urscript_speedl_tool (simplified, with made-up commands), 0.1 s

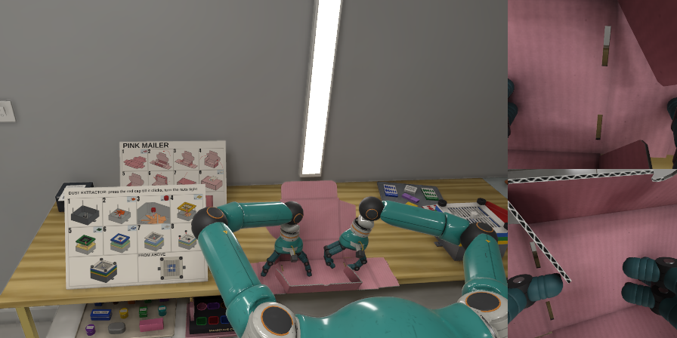R 300 884 986, -28 96 -2, -96 -28 -5, 45, tips 0 -32 129, 12 31 130, -12 31 131. L 134 928 1010, 0 100 0, -99 0 -10, 126, tips 0 76 145, 12 -75 146, -12 -75 146. Base. Camera 944, 1 48 88, 100 -3 0

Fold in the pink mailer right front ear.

right: speedl(in_tool([-0.122, -0.097, -0.082, -0.25, -0.12, -0.55]), a=5)
right: rq_move(164)
right: set_thumb([0.000, 0.000, 0.000])
right: set_index([0.000, 0.000, 0.000])
right: set_middle([0.000, 0.000, 0.000])
left: speedl(in_tool([0.000, 0.000, 0.000, 0.00, 0.00, 0.00]), a=5)
left: rq_move(15)
left: set_thumb([0.000, 0.000, 0.000])
left: set_index([0.000, 0.000, 0.000])
left: set_middle([0.000, 0.010, 0.002])
set_base([0.000, 0.000, 0.00])
